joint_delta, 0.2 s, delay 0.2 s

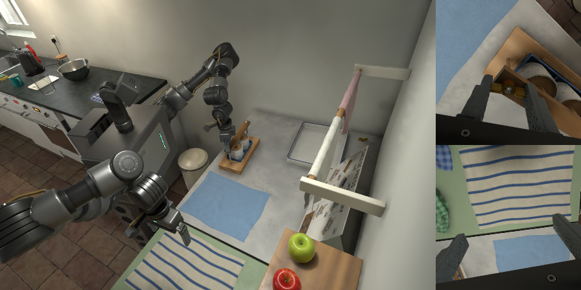R joints 160 46 -127 130 -76 45 84, 360 -331 331, 0 0 -100, -98 18 0, 110. L joints 123 38 -111 142 -70 16 -157, 368 242 167, 0 0 -100, -20 98 0, 41. Torso joints 670. Base. Camera 710 -655 1026, -30 69 -66, 95 28 -14

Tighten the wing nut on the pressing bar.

R499500500500501500501500 L507499490497507501479517 B500500500
